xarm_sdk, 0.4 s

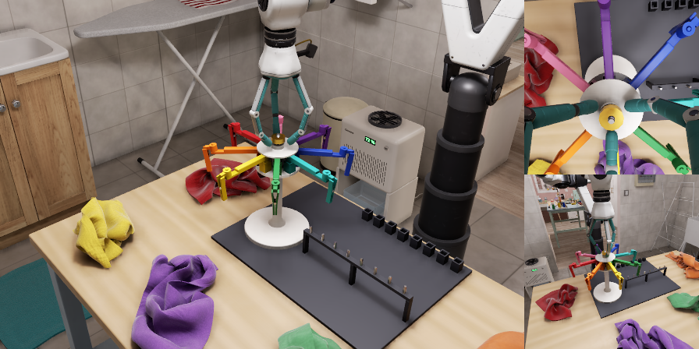R 555 -162 249, 0 0 -100, 62 79 0, 37, tips 0 -25 199, 22 12 199, -22 13 199. Base. Camera 1308 514 803, -61 -58 -54, -69 72 0
arm.set_servo_cartesian([555.4, -162.0, 248.7, 180.0, 0.0, 141.8])
arm.set_gripper_position(180)
arm.move_thumb(0.0, -25.0, 199.2)
arm.move_index(21.6, 12.1, 198.9)
arm.move_middle(-21.6, 12.6, 199.1)
base.move(0.0, 0.0, 0.0)

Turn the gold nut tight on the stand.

arm.set_servo_cartesian([555.3, -161.7, 248.6, 180.1, -0.2, 203.8])
arm.move_thumb(0.0, -25.0, 199.1)
arm.move_index(21.0, 12.4, 198.8)
arm.move_middle(-21.7, 12.6, 199.0)
base.move(0.2, 0.0, 0.0)
